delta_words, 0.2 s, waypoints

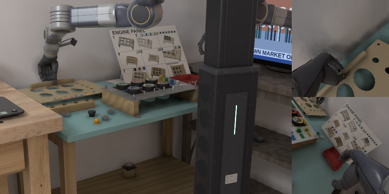R 306 327 1921, 0 100 0, -87 0 50, 62, tips 15 8 124, 24 85 125, 6 85 125, -10 40 66, -21 39 60. L -417 448 1815, 10 99 -13, 52 -16 -84, 6, tips 17 -34 125, 20 -56 126, 5 -54 124, -13 -51 121, -28 -52 110. Base. Camera 500, 0 27 96, 100 -1 0

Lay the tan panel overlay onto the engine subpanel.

R right 0t500500500i500501500m500500500r500501499l500500500 L left 1 up 10 tipaway 0 close 6t501463482i500521491m500507496r501503498l500500500 B500500500
